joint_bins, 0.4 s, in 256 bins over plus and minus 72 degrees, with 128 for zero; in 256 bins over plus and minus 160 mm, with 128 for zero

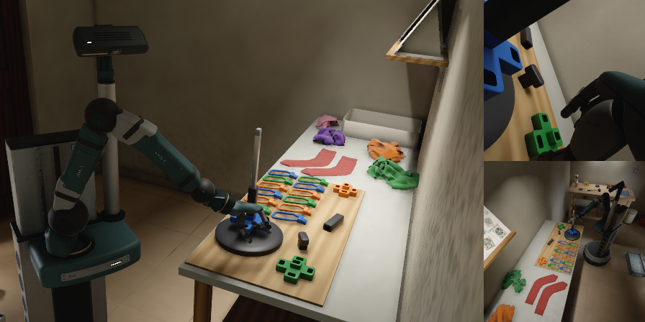R joints -59 13 121 -14 -21, 353 499 961, 39 24 -89, 21 91 35, 34, tips 15 13 125, 15 80 126, 6 43 75. Torso joints 528. Base. Camera 1304 -290 1727, -74 55 -39, 57 82 7

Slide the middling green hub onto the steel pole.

136 151 90 163 175 90 128 128 128 128 128 128 128 128 128 128 128 128 128
